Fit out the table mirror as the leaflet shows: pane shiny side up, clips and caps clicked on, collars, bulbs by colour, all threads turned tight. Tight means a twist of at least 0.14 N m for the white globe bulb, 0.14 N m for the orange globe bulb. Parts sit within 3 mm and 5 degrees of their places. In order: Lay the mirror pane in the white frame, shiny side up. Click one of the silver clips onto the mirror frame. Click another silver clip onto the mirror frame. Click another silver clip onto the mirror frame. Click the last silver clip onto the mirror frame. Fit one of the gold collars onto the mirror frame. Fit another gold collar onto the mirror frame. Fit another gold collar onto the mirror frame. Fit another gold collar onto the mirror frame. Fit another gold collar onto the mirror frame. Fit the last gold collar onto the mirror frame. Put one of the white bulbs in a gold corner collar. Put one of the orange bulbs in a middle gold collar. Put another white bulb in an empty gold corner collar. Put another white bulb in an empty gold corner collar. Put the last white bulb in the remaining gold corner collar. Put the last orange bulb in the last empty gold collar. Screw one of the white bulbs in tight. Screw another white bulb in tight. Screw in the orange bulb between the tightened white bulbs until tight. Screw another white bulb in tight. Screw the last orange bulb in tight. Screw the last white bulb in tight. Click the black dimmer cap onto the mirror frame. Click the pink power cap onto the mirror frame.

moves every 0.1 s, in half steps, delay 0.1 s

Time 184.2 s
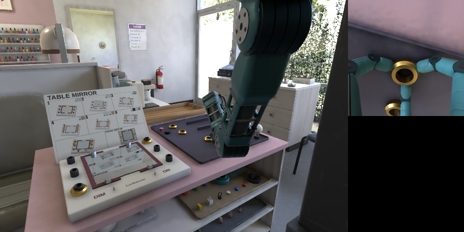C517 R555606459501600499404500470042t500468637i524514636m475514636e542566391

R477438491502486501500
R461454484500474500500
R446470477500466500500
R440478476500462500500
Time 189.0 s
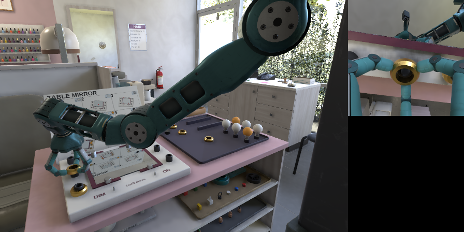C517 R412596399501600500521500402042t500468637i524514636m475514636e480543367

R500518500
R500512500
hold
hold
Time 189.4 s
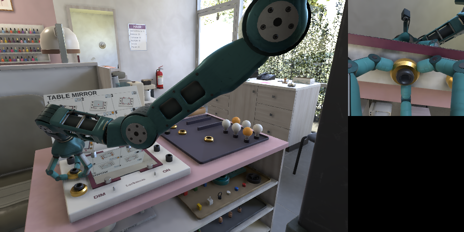C517 R412599399501600500521500402042t500469637i524514636m475514636e480543367

Rt500504498i496497498m504497498
R500498500t500501500i498499500m502499500
R500496500t500500501i501500500m499500500
R502488501500502500500t500498502
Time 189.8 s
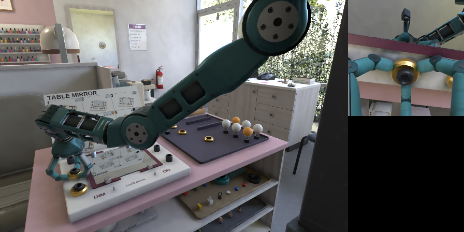C517 R412599398501600500521500402044t500468638i525514637m475515637e480543367

R502466501t500499502i501501499m498501499
R505442503t500498503i502501499m498501500
R523432516500502500500t500496506i507504506m493504507
R551438532500504500500t500490512i512507515m489506515
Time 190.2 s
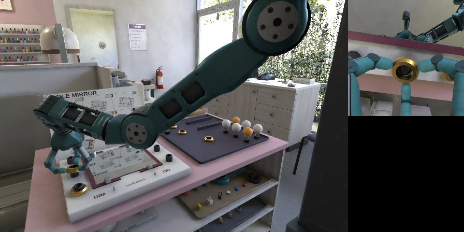C517 R414589400500600501520500402050t500465642i528516637m472516638e481544368

R576456548498508499500t500489510i508505513m492504512
R589474557498508499500t500493506i507504509m493504509
R594486561498510499500i503502504
R596488562501510498500
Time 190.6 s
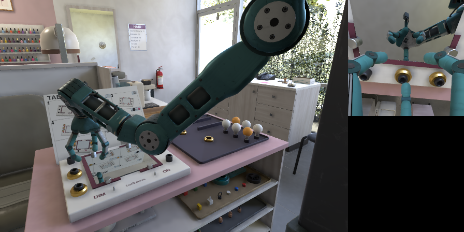C517 R431582410500600500514500401074t500455652i539522652m461523652e490552373

R595490559501510498500t500499500
R595490559501508498500
R596492562498508499500
R596494562498510499500
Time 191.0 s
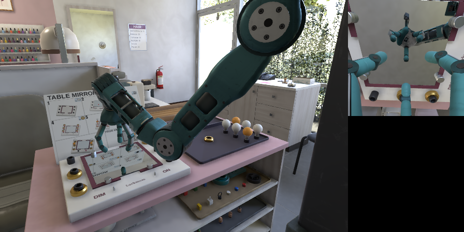C517 R451580423500600500508500400076t500454652i540523653m460523652e501558378

R596496562501510498500
R594498561501508498500
R595500559501508498500
R597500560500510500500
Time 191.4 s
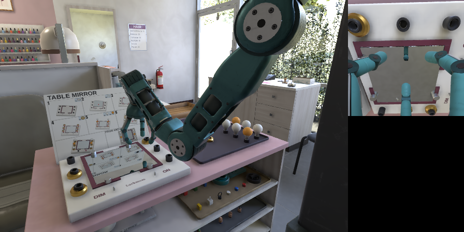C517 R468580434500600500502500400076t500454652i540523653m460523652e508561382

R596502562500510500500
R594504561501510498500
R594506561501510498500
R594506561501510498500
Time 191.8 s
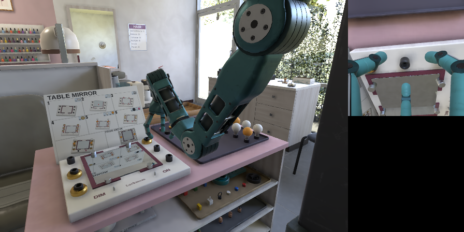C517 R490580447500600500494500400076t500454652i540523653m460523652e520563388

R596508562500508500500
R597510560500508500500
R595512559501510498500
R594514561501510498500
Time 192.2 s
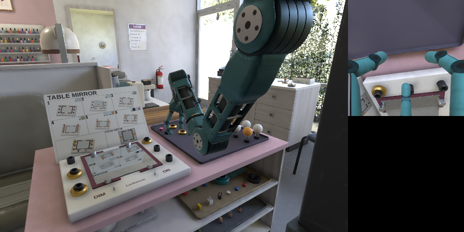C517 R510582460500600499488499401076t500454652i540523653m460523652e528563393

R594516561501508498500
R594516561502508501500
R594518558502510501500
R590518556503510499500
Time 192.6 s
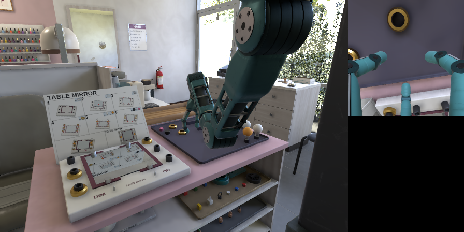C517 R529586472500600499482499402075t500454652i540523653m460523652e537561399

R573516546501506498500
R552510533501504498500
R525506517
R509502505
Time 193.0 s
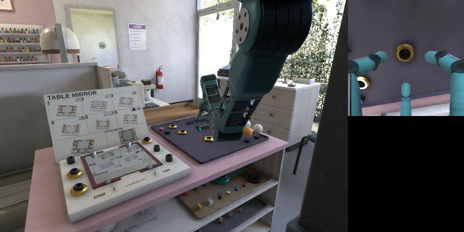C517 R541588479500600499478499402075t500454652i540523653m460523652e541559403

hold
hold
R498522499t500503499i497499498m502499499
R498544499t500505496i496497495m504498496
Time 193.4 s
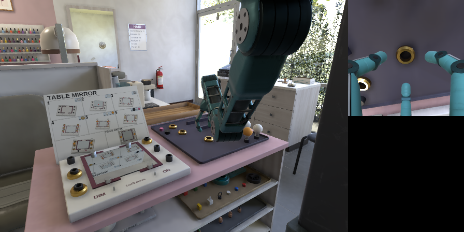C517 R541590480501600500478500402074t500455652i539523652m460523652e541559402

R500554500t500505495i495497494
R500550500t500505493i496498493m505497493
R500542500t500504494i496498493m504498493
R500538500t500505492i496498493m504498493
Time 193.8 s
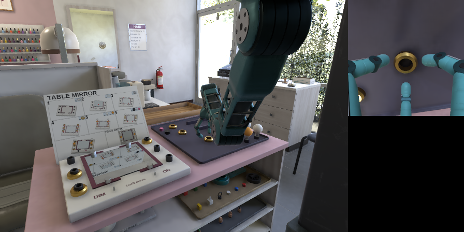C517 R541599479501600500478500402061t500461646i533519645m466520646e541560400

R500530500t500504495i496498493m504498493
R501524498i496498495m504498494
R500516500t500501499i496498497m504498496
R500512500t500502498i496498499m504498498
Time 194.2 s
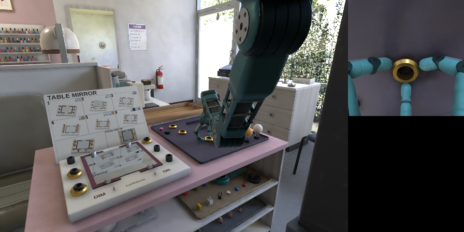C517 R541605480501600500478500402049t500466639i528516637m472516637e542562398

Rt500503497i496498499m504498499
Rt500504498i495497500
Rt500504499i500500499m500500499
Rt500501501i498499499m503498499
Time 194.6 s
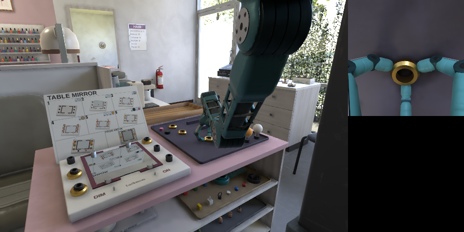C517 R541606480501600500478500402045t500468637i525515637m474515636e542562398

Rt500503500i495497497m506497497
Rt500504499i492495496m508495496
hold
Rt500505499m507496497
R500498500
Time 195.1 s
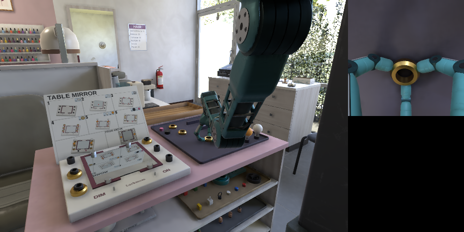C517 R541606480501600500478500402043t500468637i524514636m475514636e542562398

R498474499
R493448496499502502500
R467440481500504500500
R436450462500508500500
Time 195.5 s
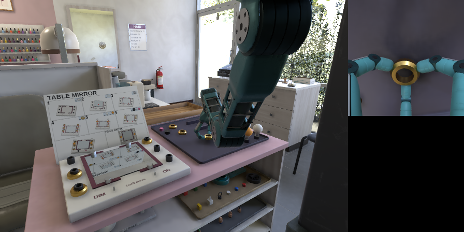C517 R540599479500600500477500403043t500468638i524514636m475514636e540561399

R412466448500510500500
R405474444500512500500
R405482441498512499500
R405482444497512501500
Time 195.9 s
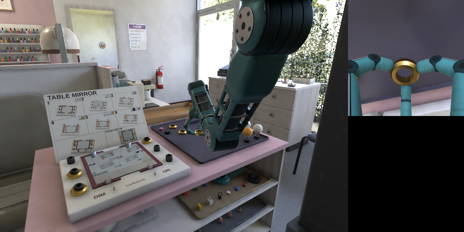C517 R525593470500600501471501404043t500468638i524514636m475514636e534563395

R405482444499512502500
R404482443499512502500
R405482441498510499500
R404482443498510499500
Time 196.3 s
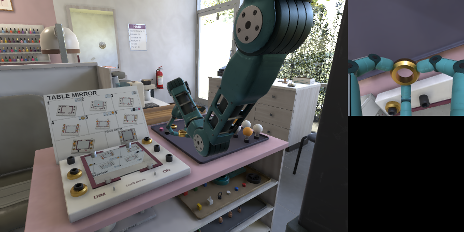C517 R503589457500600501462501407043t500468638i524514636m475514636e523563389

R405482444498512499500
R411482447499512502500
R429484455499508502500t500505497i494496497m506496498
R447490468499506502500
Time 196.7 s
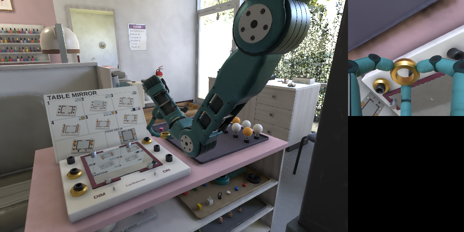C517 R484585445500600500455501411043t500468638i524514636m475514636e513561387

R471494483
hold
hold
hold
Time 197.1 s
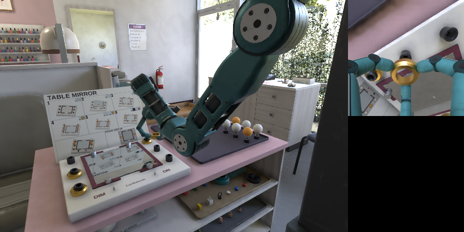C517 R479584442500600500453500412043t500469637i524514636m475514636e511560387

hold
R500518500
R500534500
R503542499
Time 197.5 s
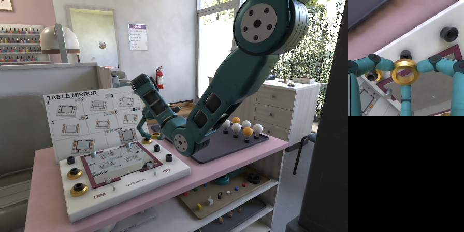C517 R479586442500600500453500412043t500469637i524514636m475514636e512561386

R503540499
R500538500
R500532500
R500526500
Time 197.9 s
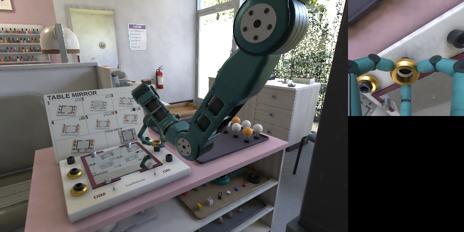C517 R479593442500600500453500412043t500469637i524514636m475514636e514562384

R500524500
R500520500
R500516500
R500508500
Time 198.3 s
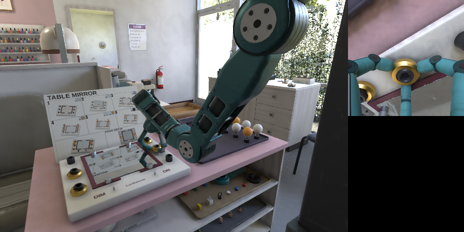C517 R479599442500600500453500412043t500469637i524514636m475514636e515563383

hold
hold
Rt500503499i497498499m503498499
R500500500t500500501i499500500m501500500
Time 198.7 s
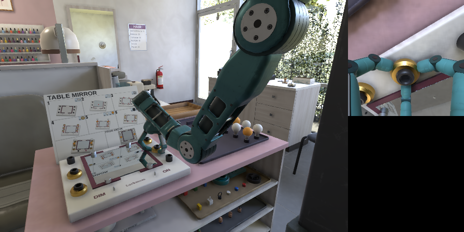C517 R479599442500600500453500412043t500469637i524514636m475514636e515563383

R500496500498502499500t500499500i501500500m499500500
R500488500t500498503i501501500m498501500
R500468500t500498504i502501500m498501500
R502444504t500498504i502501501m498501501
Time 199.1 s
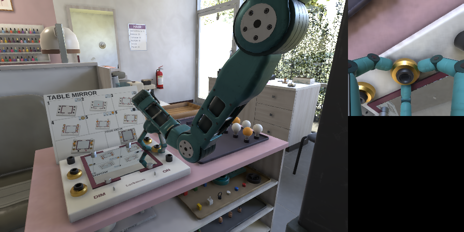C517 R479598442500600499452499412046t500467639i526515637m473515637e515563383

R508426518500504500500t500494509i509505511m492505511
R517420538500506500500t500489511i513507516m488507516
R528428563500510500500m490506513
R537438578500512500500t500496504
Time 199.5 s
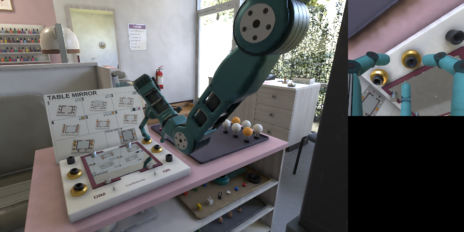C517 R483581449500600500449500414072t500456651i539522651m461522651e511557392

R542444586500514500500
R541446584501514498500t500500499
R540446586501514498500t500498500
R540444586500512500500t500498500
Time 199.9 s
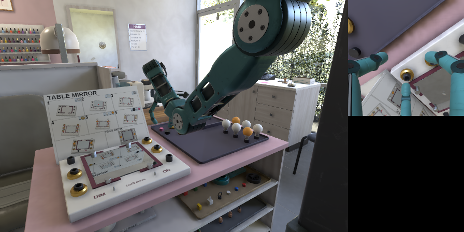C517 R491570467500600499441500420074t500456652i540523653m460523653e511547406

R540444586500512500500
R541444584502514501500
R541444584503514499500
R541444584503514499500
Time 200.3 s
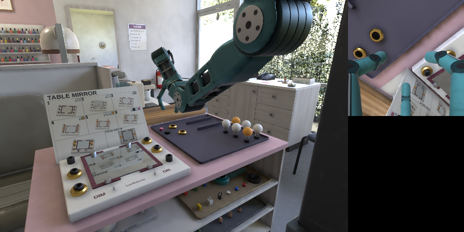C517 R498560482500600499434499425075t500454652i540523653m460523653e512536416

R539446583500514500500
R538448581502512501500
R530456567502510501500
R523468548503508499500
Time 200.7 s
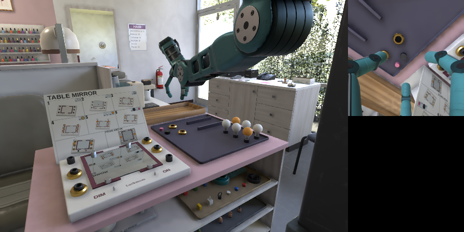C517 R507548500500600499427499431075t500454652i540523653m460523653e516512430

R511484525
hold
hold
R498500499500500500500
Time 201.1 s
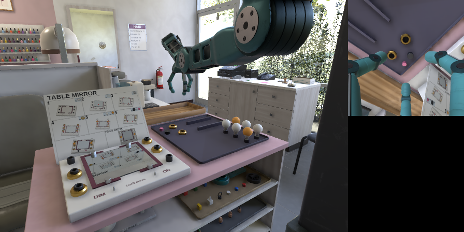C517 R508546504500600500426500433075t500454652i540523653m460523653e517506432

hold
hold
hold
R500506500e500508500
R500518500e500518500
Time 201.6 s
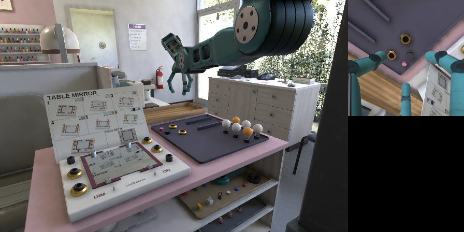C517 R508546504500600500426500433075t500454652i540523653m460523653e517507432

R500532500e500532500
R500542500e500542500
R500552500e500550500
R500560500e501554498
